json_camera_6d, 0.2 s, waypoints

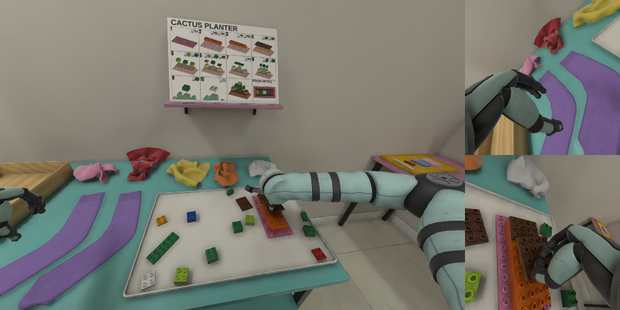R 151 192 575, -5 86 51, 56 -40 73, 0, tips 14 30 91, 16 46 92, 6 38 53. L -444 144 335, -6 86 51, 32 50 -81, 53, tips 13 -6 104, 18 -72 106, 3 -72 105. Base. Head -15 18. Camera 505, 6 -86 -51
{"right": {"position": [0.151, 0.192, 0.575], "rotation": [-0.826, -0.322, 0.463, 0.562, -0.395, 0.727], "gripper": 0.000, "thumb": [0.014, 0.030, 0.091], "index": [0.016, 0.046, 0.092], "middle": [0.006, 0.038, 0.053]}, "left": {"position": [-0.444, 0.144, 0.335], "rotation": [0.944, -0.118, 0.308, 0.325, 0.496, -0.805], "gripper": 0.053, "thumb": [0.013, -0.006, 0.104], "index": [0.018, -0.072, 0.106], "middle": [0.003, -0.072, 0.105]}, "base": [0.000, 0.000, 0.000], "head": [-0.257, 0.310]}

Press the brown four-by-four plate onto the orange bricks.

{"right": {"position": [0.150, 0.195, 0.574], "rotation": [-0.778, -0.397, 0.488, 0.622, -0.371, 0.689], "gripper": 0.000, "thumb": [0.015, 0.036, 0.088], "index": [0.017, 0.041, 0.088], "middle": [0.006, 0.038, 0.052]}, "left": {"position": [-0.444, 0.144, 0.335], "rotation": [0.944, -0.118, 0.309, 0.325, 0.497, -0.805], "gripper": 0.053, "thumb": [0.013, -0.007, 0.105], "index": [0.018, -0.072, 0.106], "middle": [0.003, -0.072, 0.105]}, "base": [0.000, 0.000, 0.000], "head": [-0.257, 0.311]}
